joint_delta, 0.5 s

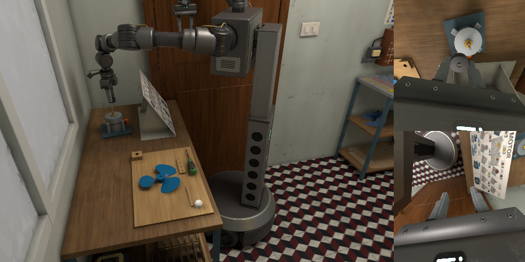R joints 152 -3 -102 110 -46 52 -88, 312 46 533, 0 0 -100, 82 58 0, 48. L joints 97 26 -116 63 -72 16 -36, 637 321 216, 0 0 -100, 27 -96 0, 37. Torso joints 849. Base. Camera -280 1459 842, 30 -80 -52, -94 -35 -2

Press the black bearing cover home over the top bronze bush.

L464430477378520533464491 B500500500
